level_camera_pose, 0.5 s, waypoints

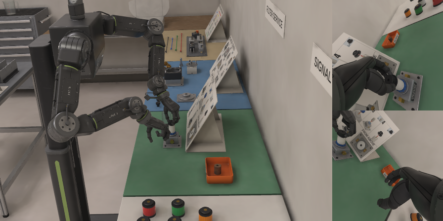R -75 821 1480, 0 100 0, 97 0 24, 44, tips 13 11 104, 20 68 105, 5 68 105, -9 34 56, -18 33 50. L -18 884 1764, 0 100 0, -76 0 65, 19, tips 12 -22 104, 20 -53 105, 5 -55 105, -9 -36 47, -18 -35 43. Base. Camera 1002, -2 42 91, 100 5 0
R481705620500600500597500524044t500500500i500500500m500500500r500500500l500500500 L496721691500600500424500565019t500500500i500500500m500500500r500500500l500500500 B500500500

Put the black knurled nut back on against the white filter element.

R482705620500600500597500524044t500499500l499500499 L495722692500600499531501595005t502485496i499506498m500508497
